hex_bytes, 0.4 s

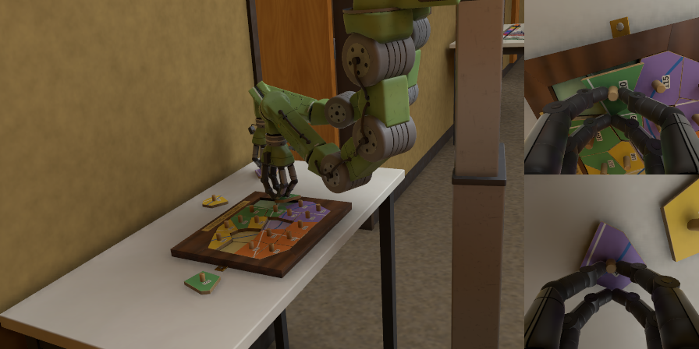R -36 630 1896, 0 100 0, 78 0 63, 7, tips 18 -12 147, 18 11 147, -18 6 146, -18 -6 146. L -8 600 1569, -3 100 1, 72 4 -70, 7, tips 18 13 146, 18 -11 147, -18 -6 146, -18 6 145. Base. Camera 657, -3 32 95, 100 10 0

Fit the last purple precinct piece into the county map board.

800800800800800800FFF8008008008008008008008008008008008007FA7EC8498048577B9FFF8008008008008147FE800800800800800800800800800
